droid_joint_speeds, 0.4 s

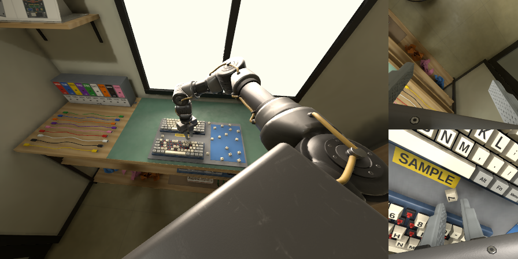R joints 87 27 -118 79 -66 9 -39, 535 -272 822, -15 0 -99, 4 -100 0, 22. L joints -19 137 22 110 -69 39 134, 431 450 1195, 0 0 -100, 0 100 0, 110. Torso joints 765. Head -33 50. Camera 115 -42 1457, 54 -35 -77, -54 -84 0

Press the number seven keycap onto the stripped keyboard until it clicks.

[-0.04, 0.00, 0.00, 0.04, 0.04, -0.13, 0.07, 0.80, 0.00, 0.00, 0.00, 0.00, 0.00, 0.00, 0.00, 0.00, 0.000, 0.00, 0.00]
